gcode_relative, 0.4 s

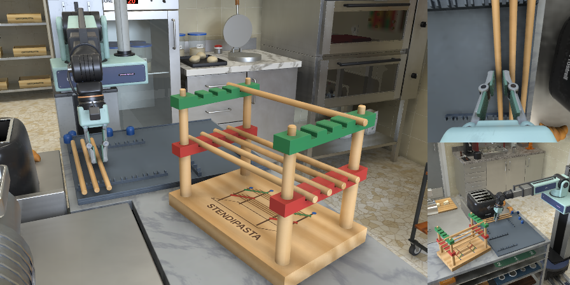R 692 -59 34, 20 0 -98, -2 -100 0, 16. Base. Camera 1680 -160 437, -86 37 -36, 40 92 0

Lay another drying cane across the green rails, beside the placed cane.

G91 G1 X-0.2 Y0.2 Z-0.7 A0.0 B0.0 C0.0 S0.0
